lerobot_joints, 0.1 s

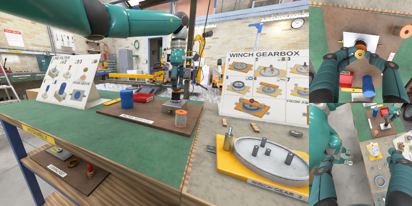R joints 100 55 -18 91 -55 110 -106, 366 -109 467, -10 62 -78, 99 17 1, 126, tips 0 -75 146, 12 74 147, -12 74 147. L joints 84 59 -56 60 -96 97 -140, 592 367 119, 1 -1 -100, -92 -38 0, 16, tips 0 18 144, 12 -16 146, -12 -15 145. Torso joints 470. Base. Head 46 17. Camera 172 67 206, 66 69 -30, 72 -70 0
{"right_j1.pos": 100.1, "right_j2.pos": 54.9, "right_j3.pos": -18.2, "right_j4.pos": 91.0, "right_j5.pos": -54.8, "right_j6.pos": 109.6, "right_j7.pos": -106.4, "right_grip.pos": 100, "right_thumb_x.pos": 0.0, "right_thumb_y.pos": -74.9, "right_thumb_z.pos": 145.6, "right_index_x.pos": 11.5, "right_index_y.pos": 73.6, "right_index_z.pos": 146.7, "right_middle_x.pos": -11.5, "right_middle_y.pos": 73.6, "right_middle_z.pos": 146.7, "left_j1.pos": 84.3, "left_j2.pos": 59.5, "left_j3.pos": -56.4, "left_j4.pos": 59.8, "left_j5.pos": -95.6, "left_j6.pos": 97.0, "left_j7.pos": -139.9, "left_grip.pos": 13, "left_thumb_x.pos": 0.0, "left_thumb_y.pos": 17.9, "left_thumb_z.pos": 144.5, "left_index_x.pos": 11.5, "left_index_y.pos": -16.2, "left_index_z.pos": 145.6, "left_middle_x.pos": -11.5, "left_middle_y.pos": -15.2, "left_middle_z.pos": 145.0, "t1.pos": 470.1, "forward.pos": 0.0, "left.pos": 0.0, "turn_left.pos": 0.0, "pan.pos": 45.9, "tilt.pos": 17.4}

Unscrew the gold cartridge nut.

{"right_j1.pos": 100.3, "right_j2.pos": 54.9, "right_j3.pos": -18.3, "right_j4.pos": 90.9, "right_j5.pos": -54.9, "right_j6.pos": 109.7, "right_j7.pos": -106.5, "right_grip.pos": 100, "right_thumb_x.pos": 0.0, "right_thumb_y.pos": -74.9, "right_thumb_z.pos": 145.6, "right_index_x.pos": 11.5, "right_index_y.pos": 73.6, "right_index_z.pos": 146.8, "right_middle_x.pos": -11.5, "right_middle_y.pos": 73.6, "right_middle_z.pos": 146.8, "left_j1.pos": 84.3, "left_j2.pos": 59.2, "left_j3.pos": -56.5, "left_j4.pos": 59.2, "left_j5.pos": -95.7, "left_j6.pos": 96.9, "left_j7.pos": -139.7, "left_grip.pos": 1, "left_thumb_x.pos": 0.0, "left_thumb_y.pos": -3.2, "left_thumb_z.pos": 135.4, "left_index_x.pos": 11.5, "left_index_y.pos": -0.4, "left_index_z.pos": 139.6, "left_middle_x.pos": -11.5, "left_middle_y.pos": -2.8, "left_middle_z.pos": 140.3, "t1.pos": 469.9, "forward.pos": -0.1, "left.pos": -0.2, "turn_left.pos": 0.0, "pan.pos": 45.8, "tilt.pos": 17.3}
